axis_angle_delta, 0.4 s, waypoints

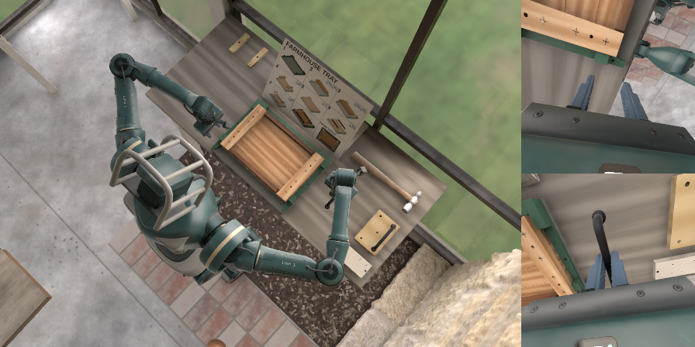R 465 -341 121, 0 -1 -100, -1 -100 1, 11. L 333 176 132, 1 -1 -100, -100 -8 0, 44. Base. Camera 58 -470 1744, 16 23 -96, 68 -73 -6

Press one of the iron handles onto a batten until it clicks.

right position: -0.8 14.8 0.1; rotation: -0.14 0.03 0.99 0.4; gripper: 0.0
left position: -0.1 14.0 2.5; rotation: 0.24 0.00 0.97 3.5
base: 0.0 0.0 0.0
